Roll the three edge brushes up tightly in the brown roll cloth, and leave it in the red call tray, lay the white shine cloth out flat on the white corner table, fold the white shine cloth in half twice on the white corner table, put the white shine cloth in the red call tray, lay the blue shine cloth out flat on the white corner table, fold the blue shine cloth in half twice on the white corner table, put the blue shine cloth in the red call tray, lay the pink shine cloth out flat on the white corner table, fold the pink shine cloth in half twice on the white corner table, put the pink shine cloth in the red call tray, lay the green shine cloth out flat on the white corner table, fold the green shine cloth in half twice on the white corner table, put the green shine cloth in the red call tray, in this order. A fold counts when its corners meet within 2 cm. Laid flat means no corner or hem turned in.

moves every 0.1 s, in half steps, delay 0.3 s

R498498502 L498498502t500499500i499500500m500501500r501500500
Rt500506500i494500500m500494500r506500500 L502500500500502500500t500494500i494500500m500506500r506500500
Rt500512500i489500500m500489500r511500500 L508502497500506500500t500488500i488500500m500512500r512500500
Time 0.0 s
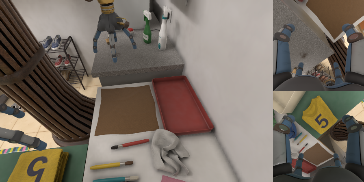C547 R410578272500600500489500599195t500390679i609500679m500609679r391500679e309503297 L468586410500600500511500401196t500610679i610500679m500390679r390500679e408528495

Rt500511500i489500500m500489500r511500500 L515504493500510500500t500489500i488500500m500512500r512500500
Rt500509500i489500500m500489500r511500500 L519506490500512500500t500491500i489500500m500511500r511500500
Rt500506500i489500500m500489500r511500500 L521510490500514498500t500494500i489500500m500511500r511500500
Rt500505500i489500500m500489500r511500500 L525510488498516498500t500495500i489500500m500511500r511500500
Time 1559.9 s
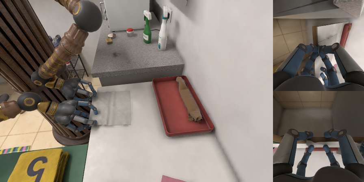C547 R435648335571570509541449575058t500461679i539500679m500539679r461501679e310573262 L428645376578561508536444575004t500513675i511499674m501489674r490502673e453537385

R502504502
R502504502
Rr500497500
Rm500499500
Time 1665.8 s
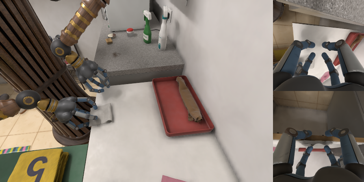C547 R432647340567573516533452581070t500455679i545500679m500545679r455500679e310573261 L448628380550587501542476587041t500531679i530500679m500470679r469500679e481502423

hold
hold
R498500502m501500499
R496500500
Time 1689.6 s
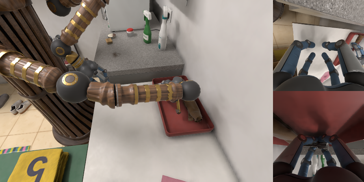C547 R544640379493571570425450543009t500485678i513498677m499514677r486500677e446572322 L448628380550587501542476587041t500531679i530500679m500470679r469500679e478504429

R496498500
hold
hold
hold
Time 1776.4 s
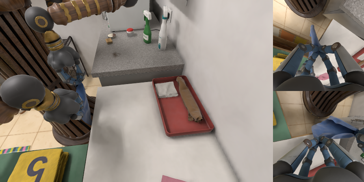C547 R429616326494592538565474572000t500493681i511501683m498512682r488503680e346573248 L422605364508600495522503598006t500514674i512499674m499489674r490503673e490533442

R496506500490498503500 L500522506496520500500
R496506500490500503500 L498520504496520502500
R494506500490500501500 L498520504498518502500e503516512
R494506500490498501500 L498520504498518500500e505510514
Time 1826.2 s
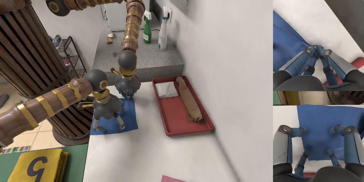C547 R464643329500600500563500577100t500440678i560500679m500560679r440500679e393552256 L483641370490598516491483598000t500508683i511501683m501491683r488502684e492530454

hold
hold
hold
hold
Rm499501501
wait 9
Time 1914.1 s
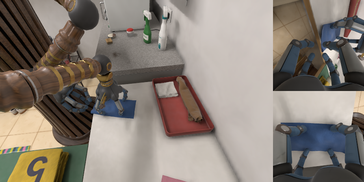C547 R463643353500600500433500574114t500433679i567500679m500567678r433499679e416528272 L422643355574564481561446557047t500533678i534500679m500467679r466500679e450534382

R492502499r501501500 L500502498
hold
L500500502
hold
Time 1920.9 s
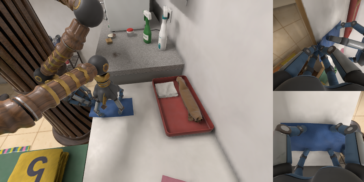C547 R460643352499600500423499563114t500433678i566500679m500567679r433500678e404552268 L429644360575564482561446558001t500511681i511498683m500490683r490501681e454533385

R500476500t500516498i478500496m500478496r522500496
R500478496500502500500t500500501i501500501m500501501r499500501
R499480492500506500500t500499502i504500503m500504503r496500503
R499480486500512500500t500502502i502500503m500502503r498500503
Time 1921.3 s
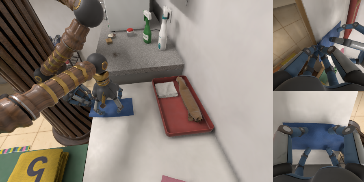C547 R460639352500600500423500563084t500446677i549500676m500549676r451500676e404550267 L428644360575564482561446558001t500511681i511498683m500490683r490501681e454533385

R498480480502518500500t500504500i497500501
R496480476502524500500t500505500 L498500502
R496482474504526500500t500507498i490500497m500490497r510500497 L498498502
R498484474504530500500t500502500i499500500m500499500r501500500
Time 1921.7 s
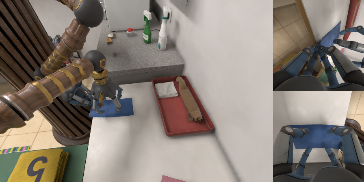C547 R460635348500600501429499570084t500448679i551500679m500551679r449500679e401548264 L429644360575564482561446558001t500511681i511498683m500490683r490501681e454533385

R498484472504532500500i501500500r498500500 L498496502
R496486472504532500500 L498496504496502502500
R494488472504532500500 L498498504494502502500
R494492476504530500500 L500498504492500505500
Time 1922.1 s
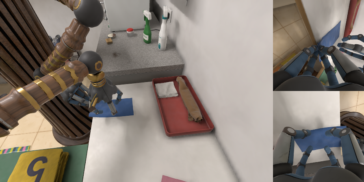C547 R460631342501600504446497584077t500451678i547500678m500548678r453500678e393549260 L428644360575564482561446558001t500511681i511498683m500490683r490501681e454532385

R494494478506528500500t500503500i498500500m500497500r502500500 L500496504491502507500
R492496481506528500500t500508500i492500500m500492500r508500500 L500496506487502509500
R489498483506528498500t500512500i489500500m500488500r511500500 L500498506483502509500
R483500483506528498500t500512500i489500500m500488500r511500500 L500498506483504509500
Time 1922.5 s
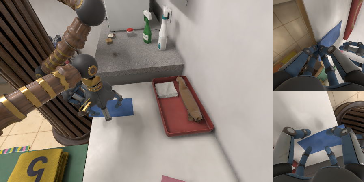C547 R459629336503600508467493594078t500451679i549500678m500549679r450500679e385552257 L428643360572566477564451560001t500511681i511498683m500490683r490501681e457532388

R478498482508530497500t500501500i499500500m500498500r501500500e445516486 L500498506483504511500
R476498482510532495500t500506498i491500497m500491497r509500497e437518487 L500498506481504512500e524490524
R472500482510532495500t500502500i498500500m500497500r502500500 L502498504481504510500
R470500482510530495500t500504501i497500501r503500501 L500498504485504509500
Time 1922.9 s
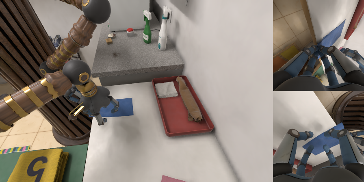C547 R456629332507599512489488599054t500463679i538500679m500537679r461500679e374555254 L428643361566567467568464564001t500511681i511498683m500490683r490502681e462531393

R471498484512530495500t500501501i499500502r501500502 L500498506487502509500
R469498486511530493500t500504498i495500498m500494498r505500498 L500498506489502507500
R467500487511528493500t500501500i498500500m500499500r503500500 L500500504492502505500
R467500489511524493500t500499500r501500500
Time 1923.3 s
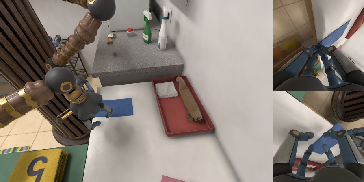C547 R450629328514597518513480597049t500466679i535500679m500534679r464500679e357561252 L429643361560567457572477566001t500511681i511498683m500490683r490502681e466531397

R469500488511520493500t500498501m500503501 L498498502
R469500492511516491500
R470500496509512491500t500502500i498500500m500498500r502500500
R472500500511508491500t500505500i495500500m500495500r504500500
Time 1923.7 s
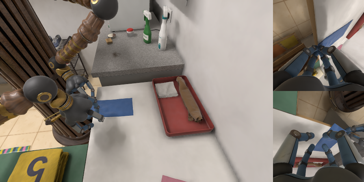C547 R443629325524594523529470591047t500466679i534500679m500533679r466500679e339568254 L429643361559567455573481566001t500511681i511498683m500490683r490502681e468531399

R472502504511506489500r504500500
R468504507511506487500t500502499i496500499m500496499r504500499
R467504511513506487500t500507497i488500495m500489495r512500495
R467504515515506487500t500501499i498500499m500498499r502500499
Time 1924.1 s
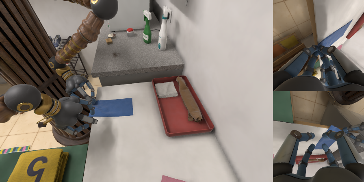C547 R437630324533590529533460586040t500470679i530500679m500530679r469500679e321572258 L429643361559567455573481566001t500511681i511498683m500490683r490502681e468531399

R467506517515504487500t500504499i494500498m500494498r505500498e426494526
R469508519515504487500t500506498i493500497m500492497r507500497e435472513
R472510520513506487500t500506498m500492497r507500497e441464509
R474510522513506487500t500495502i507500503m500507503r494500503e450464508
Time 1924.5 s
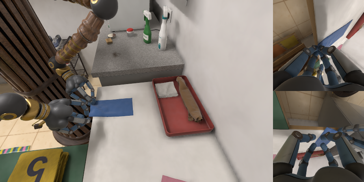C547 R431631327543583537532448579031t500474677i524500677m500524677r475500676e303575266 L428643361559567455573481566001t500511681i511498683m500490683r490502681e468531399

R476510520513504487500e460462503
R481510520513502489500m500510504e472466498
R485512519511502491500e482470495
R489514519509502491500e490476495
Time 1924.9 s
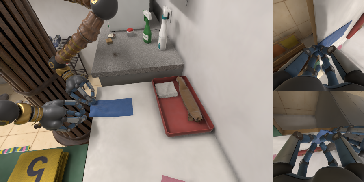C547 R426633332552574542530438572032t500473678i525500677m500524677r475500677e291568268 L429643361559567455573481566001t500511681i511498683m500490683r490502681e468531399

R491516519507500491500e496484494
R493520517507498491500e507476483
R493522519507498489500e520468474
R493522519505498492500e526470472
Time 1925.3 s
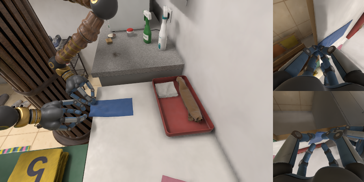C547 R423636335558567547526430567038t500471678i528500679m500528679r472500678e288564267 L429643361559567455573481566001t500511681i511498683m500490683r490502681e468531399

R495520514503498492500e528476476
R495516512504496494500
R497512510502498496500e526482480
Re515490489
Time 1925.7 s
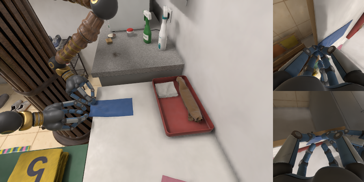C547 R423641339562560551520426564038t500471678i528500679m500528679r472500678e292558263 L429643361559567455573481566001t500511681i511498683m500490683r490502681e468531399

Re507494493
Re506496496
Re506496496
Re506496496
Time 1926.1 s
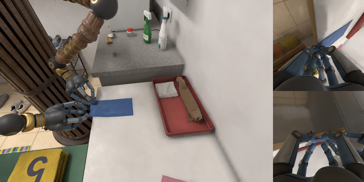C547 R422643340562559552518425564038t500471678i528500679m500528679r472500678e295556261 L429643361559567455573481566001t500511681i511498683m500490683r490502681e468531399

Re506496496
R498498504e506496496
Re506498498
R498500504e506498498
Re506498498
Re506496496
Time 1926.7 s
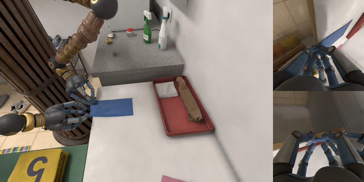C547 R422643340562559552518425564038t500471678i528500679m500528679r472500678e295556261 L429643361559567455573481566001t500511681i511498683m500490683r490502681e468531399

Re506496496
Re506496496
Re506496496
R498500504498498498500i499500500m500499500r501500500
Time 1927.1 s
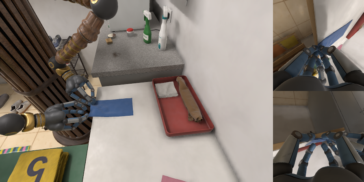C547 R422643340562559552518425564038t500471678i528500679m500528679r472500678e295556261 L429643361559567455573481566001t500511681i511498683m500490683r490502681e468531399

R500500504494492494500t500504498i493500497m500493497r506500497
R500502504491488491500t500501500i499500500m500499500r501500500
R500504506487484489500t500504498i493500497m500493497r506500497
R501506508483482485500t500507497i489500495m500489495r511500495
R501506508483482485500t500499501i503500501m500503501r498500501
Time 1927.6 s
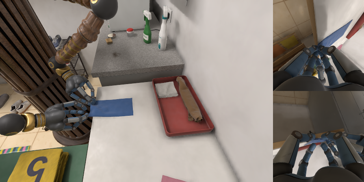C547 R422643340562558553511427567032t500473677i524500677m500525677r475500677e299554258 L429643361559567455573481566001t500511681i511498683m500490683r490502681e468531399

R499506508483482485500t500498501i502500501m500502501r498500501
R499506508485484487500t500496503i509500504m500509504r492500504
R501504508487486489500
R502502506491490493500t500499501r497500502
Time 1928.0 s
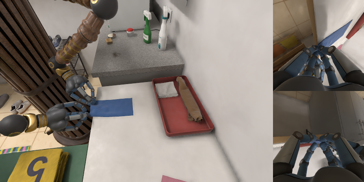C547 R423645342561558554494436577029t500474677i523500677m500523677r477500676e304552255 L429643361559567455573481566001t500511681i511498683m500490683r490502681e468531399

R505500508496494496500m500501501
R507500507498498498500
R509500507
R513498507
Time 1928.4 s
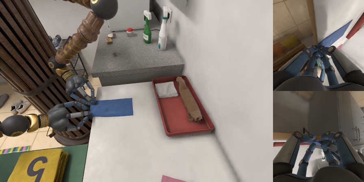C547 R423646343560558555484442580035t500473679i527500678m500527679r473500679e308551254 L429643361559567455573481566001t500511681i511498683m500490683r490502681e468531399

R517498507
R519500509
R517500507
R512498505
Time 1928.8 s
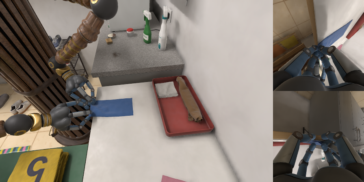C547 R426646344560558555483442580035t500473679i527500678m500527679r473500679e309554254 L429643361559567455573481566001t500511681i511498683m500490683r490502681e468531399

R508498503t500501499i499500499m500498499r502500499
R504498504t500505498i493500497m500492497r507500497
Rt500504500i496500500m500496500r504500500
R500496502t500503501i498500501
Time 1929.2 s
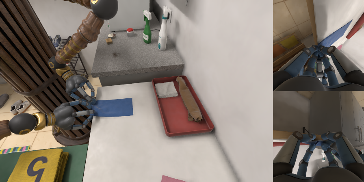C547 R430646344560558555484442580034t500473679i527500678m500527679r473500679e311557255 L429643361559567455573481566001t500511681i511498683m500490683r490502681e468531399

R500496500t500502502i499500502m500498502r501500502
R500496500t500503501i497500501r503500501
R500494500t500505500i496500500m500495500r505500500
R502494500i495500500r505500500
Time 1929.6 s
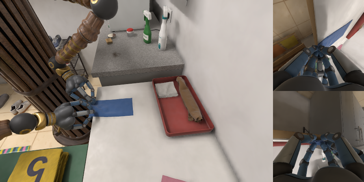C547 R430646344560558555484442580026t500477679i523500679m500523679r477500679e311557254 L429643361559567455573481566001t500511681i511498683m500490683r490502681e468531399

R502496498t500508496i489500494m500488494r511500494
R502496498t500514492i479500488m500478487r521500487
R502496498t500519489i473500483m500472482r527500482
R502496498t500510494i485502491m502484490r517498490 Lm500538474
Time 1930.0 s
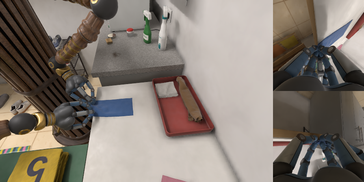C547 R430645343560558555484442580013t500483678i517500678m500516678r483500678e311555254 L429643361559567455573481566001t500511681i511498683m500490683r490502681e468531399

R500496496t500507497i491502495m503489494r512497494
Rt500508495i488502492m503486491r515497491
R500498500t500507496i489503494m502487493r514497493
Rt500506497i492503496m502490495r511497494
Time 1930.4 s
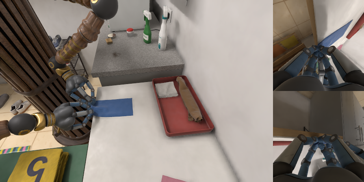C547 R431644343560558555484442580004t500487676i512497675m498511676r486503676e312554253 L429643361558567455573481566001t500511681i511497683m500490683r491501680e468531399

Rt500507496i490503494m502488493r513497493
Rt500510494i486502491m502484490r517497490
Rt500512493i483502489m502481488r519497488
Rt500513492i481502488m502479486r522497486
Rt500515490i479503486m502477484r524497484
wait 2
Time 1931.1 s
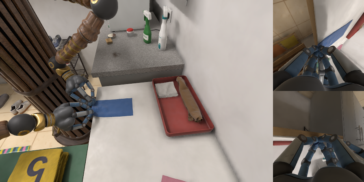C547 R431644342560558555484442580004t500488676i511497675m498511676r487503676e313553253 L429643361558567454573481566001t500511681i511497683m500490683r491501680e468531399

hold
hold
hold
hold
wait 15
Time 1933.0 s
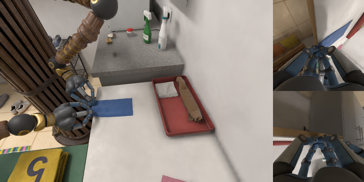C547 R431644342560558555484442580004t500488676i511497675m498512676r487503676e313554253 L429643361558567454573481566001t500511681i511497683m500490683r491501680e468531399

hold
hold
hold
hold
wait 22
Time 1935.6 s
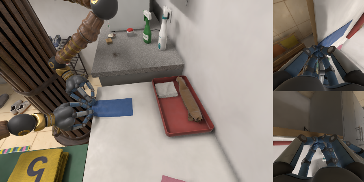C547 R431644342560558555484442580004t500488676i511497675m498512676r487504676e313554253 L429643361558567454573481566001t500511681i511497683m500490683r491501680e468531399

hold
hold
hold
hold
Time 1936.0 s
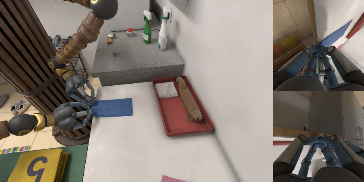C547 R431644342560558555484442580004t500488676i511497675m498512676r487504676e313554253 L429643361558567454573481566001t500511681i511497683m500490683r491501680e468531399

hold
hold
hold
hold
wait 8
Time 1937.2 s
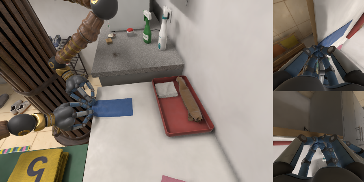C547 R431644342560558555484442580004t500488676i511497675m498512676r487504676e313554253 L429643361558567454573481566001t500511681i511497683m500490683r491501680e468531399

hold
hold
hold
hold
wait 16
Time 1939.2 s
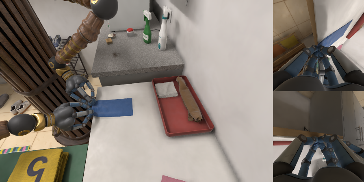C547 R431644342560558555484442580004t500488676i511497675m498512676r487504676e313554253 L429643361558567454573481566001t500511681i511497683m500490683r491501680e468531399

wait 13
Rt500514491
hold
hold
hold
hold
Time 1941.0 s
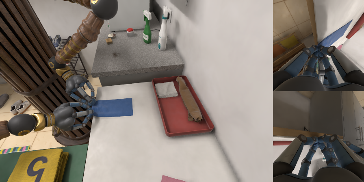C547 R431644342560558555484442580004t500488676i511497675m499512676r487504676e313554253 L429643361558567454573481566001t500511681i511497683m500490683r491501680e468531399

hold
hold
hold
hold
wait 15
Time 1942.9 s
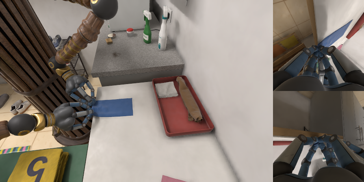C547 R431644342560558555484442580004t500488676i511497675m499512676r487504676e313554253 L429643361558567454573481566001t500511681i511497683m500490683r491501680e468531399

hold
hold
hold
hold
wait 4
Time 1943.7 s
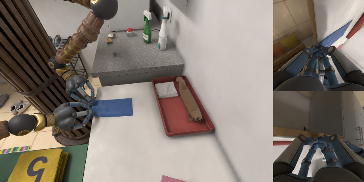C547 R431644342560558555484442580004t500488676i511497675m499512676r487504676e313554253 L429643361558567454573481566001t500511681i511497683m500490683r491501680e468531399

hold
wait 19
R500496502502504504500 L500496504502498500500
R500492502507510509500e483516511 L500494504504496498500
R502490502509514513500 L502492502504494498500
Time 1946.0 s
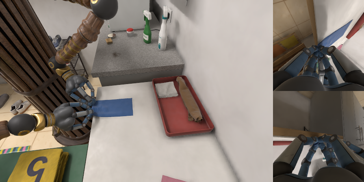C547 R431644342560558555484442580004t500488676i511497675m499512676r487504676e313554253 L429643361558567454573481566001t500511681i511497683m500490683r491501680e468531399

R502490502511518515500 L502490502506494498500
R506488502513520517500 L504490504508494495500
R506486502516520519500m501476484 L504490504510492495500
R506486502514520521500 L504488504510492497500
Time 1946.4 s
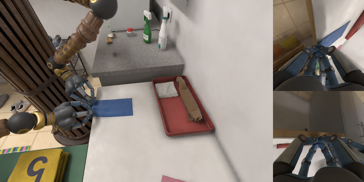C547 R431643342560560553497436577004t500488676i511497675m499512676r487504676e307560257 L429641361561568459570478568001t500511681i511497683m500490683r491501680e467530398

R508486501514520521500 L506486504508492499500
R510484501509516517500 L506486504508494499500
R510482501507514515500 L508484505506496502500
R514478499503510516500 L514480505505496508500
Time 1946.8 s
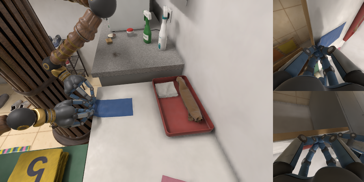C547 R433640343558563551518429568004t500488676i511497675m499512677r487504676e303567261 L431639361564569466566472570001t500511681i511497683m500490683r491501680e467528398

R520476500501506516500 L523476506503498512500
R526474502499502518500 L529474508501500518500
R530472502498498520500 L533472509500500520500e546438569
R526474500497498516500 L529474510499500518500
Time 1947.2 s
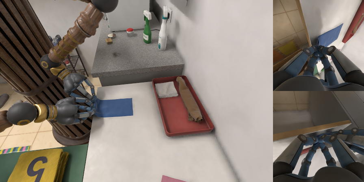C547 R436636343554568549532430563004t500488676i511497675m499512677r487505676e308570261 L434635361561573470566473570002t500511681i511497683m500490683r491501680e471522403

R520478498497498512500 L523480508499500516500
R508486497
R502494498 L502494506
R498496498500502500500
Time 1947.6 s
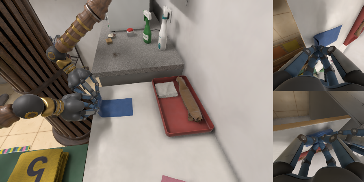C547 R442632343544575549540435565004t500489676i511498675m500512677r487505676e322566255 L440630361551580469569482570002t500511681i511497683m500490683r491500680e480512416

hold
R500498498
hold
hold
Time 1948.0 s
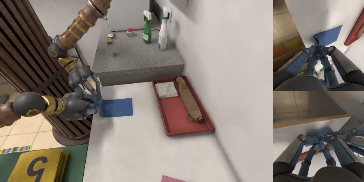C547 R442631343544576549541435564004t500488676i511497675m500512677r487505676e323566255 L440630361550581469570483570002t500511681i511497683m500490683r491501680e480511418

L498500506
hold
hold
hold
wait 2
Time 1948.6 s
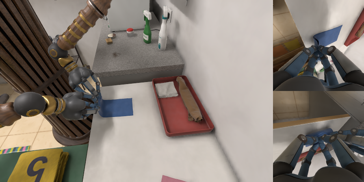C547 R442631343544576549541435564004t500488676i511498675m500512677r488505676e323566255 L440630361550581469570483570002t500511681i511497683m500490683r491501680e480511418

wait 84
Le514528521
Le523548536
Le523554540
Re502498500 Le519558541
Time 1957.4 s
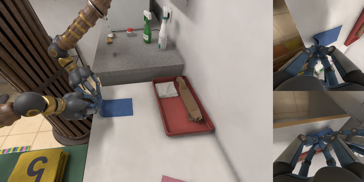C547 R442631343544576549541435564004t500489676i511498675m500512677r488505676e323566255 L440630361550581469570483570002t500511681i511497683m500490683r491501680e481513419

Le517562541
Le513558537
hold
hold
